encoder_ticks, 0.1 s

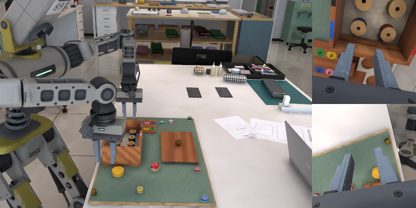R joints 113 36 -111 97 -73 81 -50, 459 -153 204, 0 0 -100, -96 -29 0, 34. L joints 113 71 -123 135 87 -77 -5, 310 259 122, 1 0 -100, -92 -40 -1, 30. Torso joints 358. Base. Camera 866 -744 693, -36 84 -41, 91 41 3
3331,2454,784,3153,1222,2967,1478,34,3335,2855,650,3581,3042,1175,1994,30,358,0,0,2048

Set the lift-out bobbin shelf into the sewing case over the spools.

3331,2454,784,3153,1222,2968,1478,34,3347,2988,635,3583,3017,1131,1873,30,357,0,0,2048
